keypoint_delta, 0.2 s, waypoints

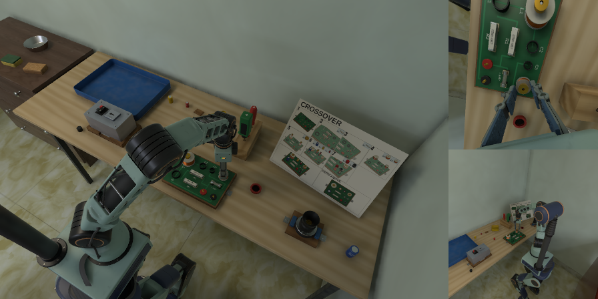R 5 943 603, 1 100 -1, 2 1 100, 36. Base. Camera 1010, 1 80 60, 100 -1 0

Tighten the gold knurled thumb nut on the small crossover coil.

R501500499501501537499500465 B500500500
